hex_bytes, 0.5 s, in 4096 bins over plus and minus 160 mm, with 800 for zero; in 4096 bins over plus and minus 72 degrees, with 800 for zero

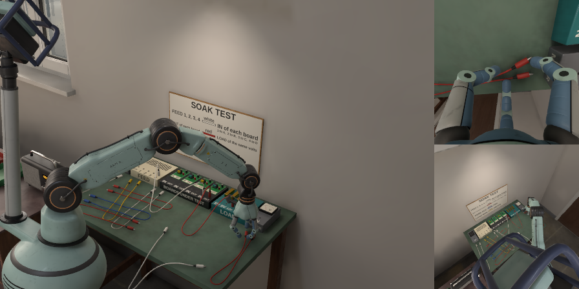R 141 1098 1427, 0 100 -2, 95 0 31, 46, tips 0 -21 147, 47 27 147, -16 9 147. Base. Camera 1131, 1 45 89, 100 -3 0

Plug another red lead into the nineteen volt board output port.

82A81589B800800800ACD800800800800800800800800800800800800
